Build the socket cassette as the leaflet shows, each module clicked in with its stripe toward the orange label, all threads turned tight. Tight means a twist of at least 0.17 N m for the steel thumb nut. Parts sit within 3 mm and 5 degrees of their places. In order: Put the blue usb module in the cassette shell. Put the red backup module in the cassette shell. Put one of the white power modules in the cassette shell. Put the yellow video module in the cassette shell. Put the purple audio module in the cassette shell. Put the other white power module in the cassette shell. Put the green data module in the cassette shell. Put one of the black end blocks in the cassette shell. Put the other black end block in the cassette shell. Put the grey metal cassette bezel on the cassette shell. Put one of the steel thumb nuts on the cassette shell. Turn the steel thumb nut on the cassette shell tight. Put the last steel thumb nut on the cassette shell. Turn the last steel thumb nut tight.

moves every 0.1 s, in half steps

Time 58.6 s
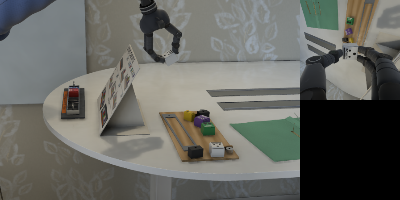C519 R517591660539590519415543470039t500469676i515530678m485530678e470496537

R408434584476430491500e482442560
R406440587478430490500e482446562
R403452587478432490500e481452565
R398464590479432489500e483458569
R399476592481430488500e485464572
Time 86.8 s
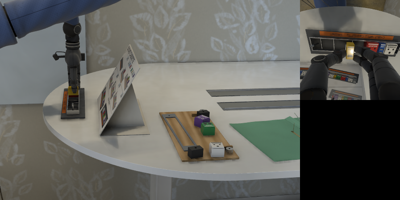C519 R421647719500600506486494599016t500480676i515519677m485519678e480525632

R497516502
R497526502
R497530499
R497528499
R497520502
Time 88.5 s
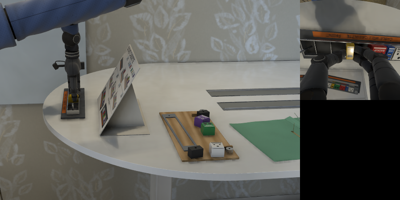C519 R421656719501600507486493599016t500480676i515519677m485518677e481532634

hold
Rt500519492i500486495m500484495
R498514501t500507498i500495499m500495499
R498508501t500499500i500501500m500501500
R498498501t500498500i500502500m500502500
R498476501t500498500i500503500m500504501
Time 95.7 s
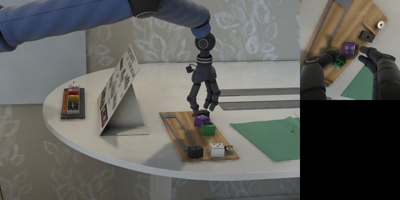C519 R556647662503600503575496566053t500462676i515537678m485537678e492531574

R496496500
hold
hold
R496494500
hold
R496496500
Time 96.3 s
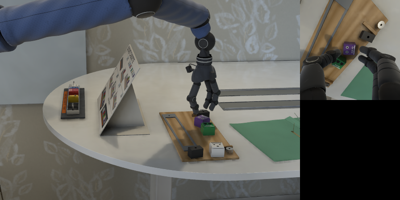C519 R556647662503600503575496566053t500462676i515537678m485537678e492531573

hold
R497498502
R498500501
R497504499499502498500
R497516499
R497530499
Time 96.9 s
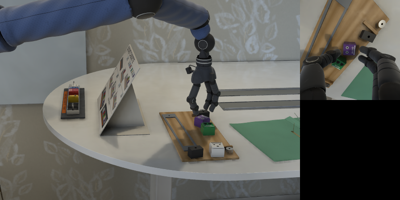C519 R556649662504600502576496565053t500462676i515537678m485537678e492532573

R497538499e507528508
R496536500e506524510
R497522502e504518507
R497510502502500499500e503512505
R496502500e502508503
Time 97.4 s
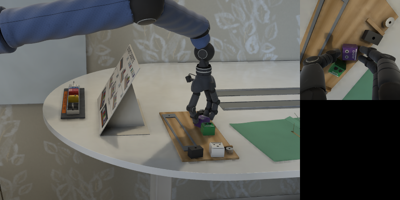C519 R556657662504600502576496565053t500462676i515537678m485537678e493536574

Re502510503
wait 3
R497496502
R497496502
R497496502
hold
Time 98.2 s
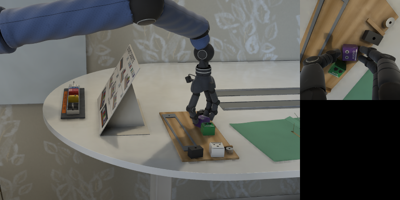C519 R556657662504600503576495565053t500462676i515537678m485537678e493536574

hold
Rt500504500i500495500m500495500
hold
Rt500504500i500495500m500495500
Rt500504500i500495500m500495500
Rt500504500i500495500m500495500
Rt500500501i500499500m500499500
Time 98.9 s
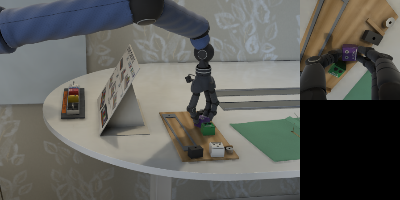C519 R556657662504600503576495565042t500466677i515531679m485531679e493536574

Rt500509498i500493498m500493498
Rt500520493i500486495m500486495
Rt500528489i500479493m500479493
hold
R497494502i500479493m500479493
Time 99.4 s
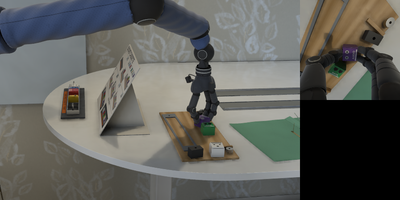C519 R556657662504600503576495565039t500469676i515530678m485530678e493536574

R497488502
R497474502
R496450500
R489420502501498497500
R475392506504492491500e484446470
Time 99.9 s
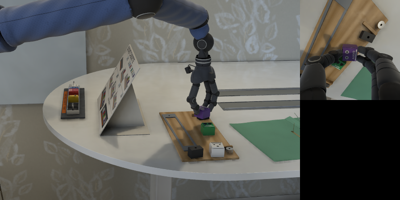C519 R555645662505600504575494566039t500469676i515530678m485530678e492531572

R459380509508484479500e477434442
R440376513512472465500e468430416
R425380515513460455500e463438403
R417384517511450452500e460444407
R411390519504446456500e462450425
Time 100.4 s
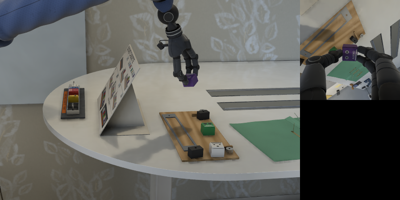C519 R538613666537591520541465585039t500469676i515530678m485530678e482512549

R407392524495444465500e463448450
R402398527488446477500e465444472
R396402530482446485500e464440491
R390410531479444492500e466440502
R383422531478444495500e467446508
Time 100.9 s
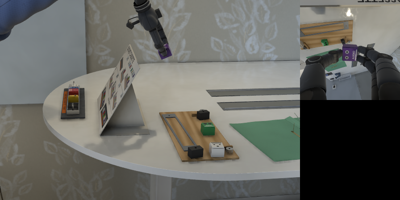C519 R512588674541587529487474596039t500469676i515530678m485530678e471495543

R377434532478444495500e471448513
R371456534481446495500e477458521
R364476538481444495500e482464527
R364500538481444495500e490474534
R364522538482442494500e497482542
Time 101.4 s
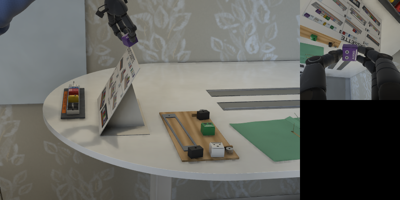C519 R477581683532589532440493580039t500469676i515530678m485530678e465483550

R370542536482442494500e506490548
R377562532484442496500e514502557
R384576533484444496500e521512569
R390586531482442497500e525520583
R396594530478442502500e526526597
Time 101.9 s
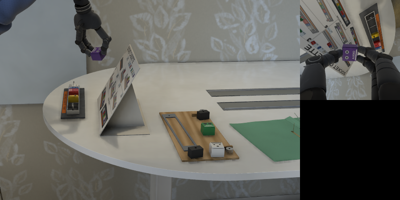C519 R447600692520593531408507538039t500469676i515530678m485530678e467481570

R403600528472442508500e527532610
R410604529464444515500e525542627
R420604527464448517500e520550633
R433604524466458518500e516558631
R448596518473470514500e513560611
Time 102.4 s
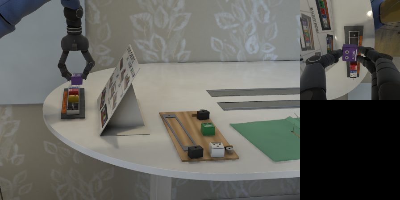C519 R426629698499600505400499492039t500469676i515530678m485530678e471490605

R464586510485484509500e514558581
R477568505493494504500
R488548500498498501500
R495532499
R498514501
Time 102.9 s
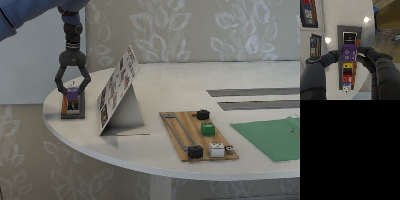C519 R422644698495600500401495487039t500469676i515530678m485530678e474502619

R497504502
hold
hold
hold
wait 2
R498500501
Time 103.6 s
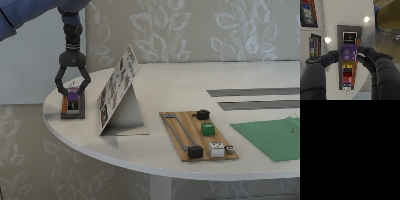C519 R422644699495600500401495487039t500469676i515530678m485530678e475502619

hold
R497500499
hold
hold
R497500499
R496506498
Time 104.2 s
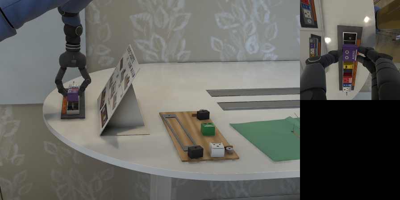C519 R422645698495600500401495487039t500469676i515530678m485530678e475503619

R496518498
R496528500
R497532502e505522516
R497532502
R496524500
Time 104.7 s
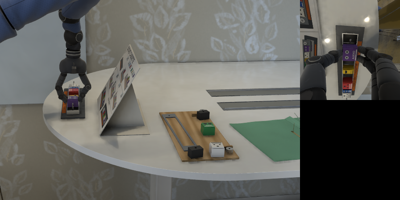C519 R422652698495600500401495487039t500469676i515530677m485530678e476507622

R496516500
R496512500
R496514500
R496516500
R497514502
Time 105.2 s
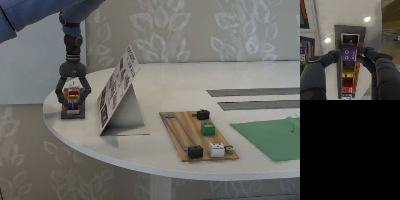C519 R422655698496600500401496487039t500468676i515529677m485529677e477510623

R497512502
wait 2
R496502500t500520494i500484496m500484496
R496498500t500507498i500495499m500495499
R496494500t500499500i500501500m500501500
R497486499t500498500i500502500m500502500
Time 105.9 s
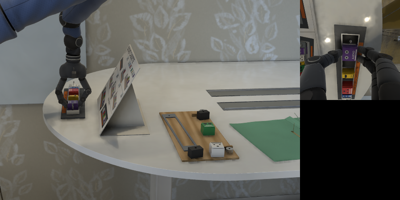C519 R422656698496600500401496487041t500467676i515530678m485530678e477510623

R498462501502500499500t500498500i500503500m500503500
R502436496502498496500t500498500i500503500m500503500e488452465
R519412481508494493500i500504500m500504500e488432430
R539396467514492489500t500498500e491426389
R558390453522486482500e492428355
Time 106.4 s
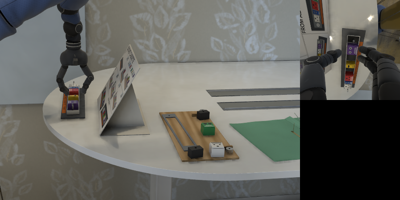C519 R427638694500600506401501483049t500464676i515535678m485535678e474497609

R569396444525480476500i500501500m500501500e488438344
R575400443518476475500m500501500e482446347
R578404444508474479500t500499500i500501500e474456357
R581406444501474478500
R581410441497474479500
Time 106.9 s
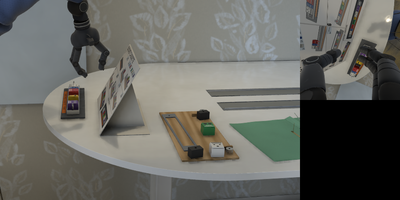C519 R448612679517596522410524464051t500463676i515536678m485536678e468482569

R585412439493474481500e465478381
R588414437490476480500e462480390
R590416436489476478500e463488401
R589424435489476481500e467496410
R597430432485476483500e469498418
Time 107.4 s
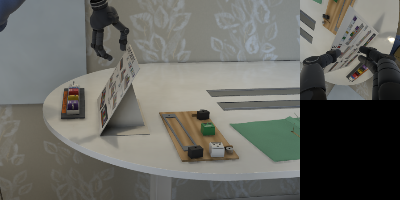C519 R472590661528594521426535442052t500462676i515536678m485536678e458478540

R600442430482478483500e475504431
R604464428482478483500e484516442
R607486426481478484500e493524446
R609514425480478486500e505532455
R607536426480478486500e514540461
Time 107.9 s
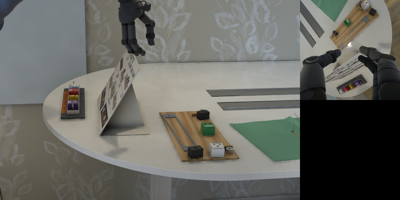C519 R500583640536592514446533423052t500462676i515536678m485536678e454483524

R600556430480478486500e520546467
R595568433480478486500e522550470
R593576434481478488500e526554473
R590578436481476488500e524554474
R586582437482476490500e524556478
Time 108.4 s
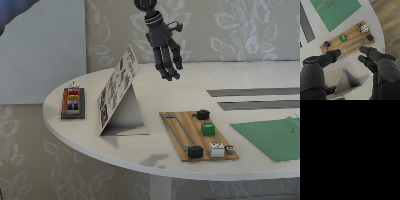C519 R527601621542591507467522408052t500462676i515536678m485536678e459495516

R586586437481478493500e525554483
R585588439481478500500
R584592442480476510500
R583594448481474526500
R578596451482474539500e554538566
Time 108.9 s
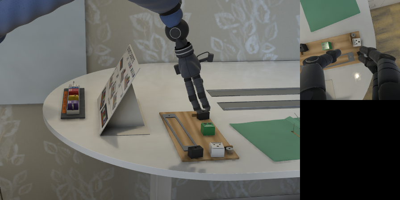C519 R549625604533594500488504401052t500462676i515536678m485536678e467507518

R565588461486478543500e559534586
R548578471491482543500e559542590
R528560481494488532500e550552568
R511544491497494518500e537558538
R500524496500498507500e523550512
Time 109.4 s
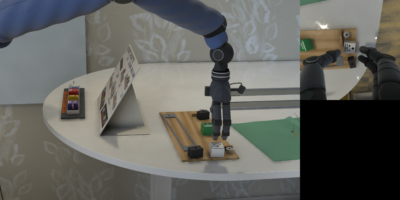C519 R561645597501600496503496400052t500462676i515536678m485536678e480517535

R496510498e514534503
Re510520505
hold
hold
hold
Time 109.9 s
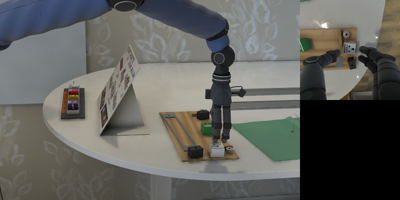C519 R561647597500600496504496400052t500462676i515536678m485536678e481521535

hold
hold
hold
hold
R497494502
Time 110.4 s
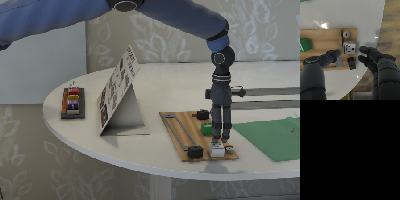C519 R561647597500600496503496400052t500462676i515536678m485536678e481521534

R495494503
hold
hold
hold
R498500501498500501500e509518506
R497506502e512528504
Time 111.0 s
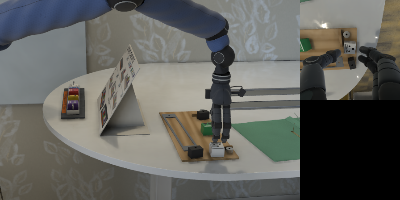C519 R561647597500600496504496400052t500462676i515536678m485536678e481521534

R498520504e513540499
R497532502e515552493
R497536499e514556492
R497534499e511542498
R496524500e508528502
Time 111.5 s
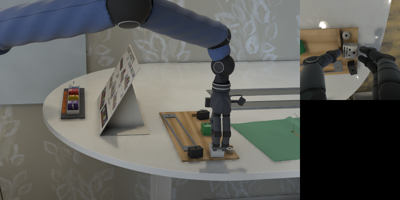C519 R561655597499600495503495400052t500462676i515536678m485536678e483532532

R495510503
hold
hold
hold
hold
hold
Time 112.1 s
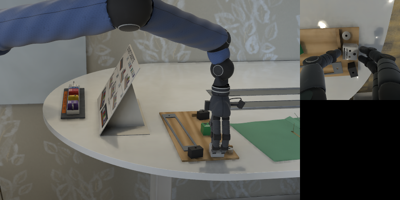C519 R561657597500600495504495400052t500462676i515536678m485536678e484533532

hold
R498496501t500504500i500496500m500495500
hold
R498496501i500496500
Rt500504500i500496500m500496500
Ri500496500m500496500
Rt500499500i500500501m500501500
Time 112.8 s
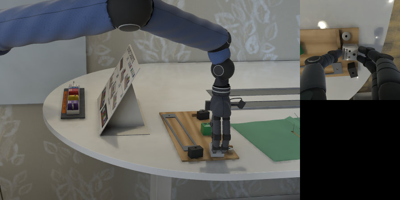C519 R561657597500600495504495400042t500467676i515532678m485531678e484533532

R497492499t500508498i500494498m500493498
R497484499t500519494i500486496m500486496
R497462502t500527491i500479494m500479494
R493436504501498497500
R479410512501496490500t500526491i500479494m500479494
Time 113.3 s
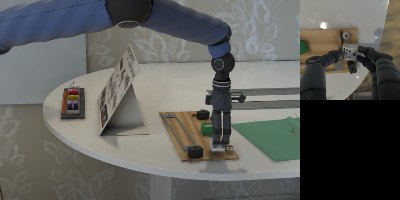C519 R561650597500600496504496400039t500469676i515530678m485530677e482530531

R463392524501494483500
R445386536501488471500e458450446
R432390546503482458500e451452434
R423398551503476454500
R420400557501472455500
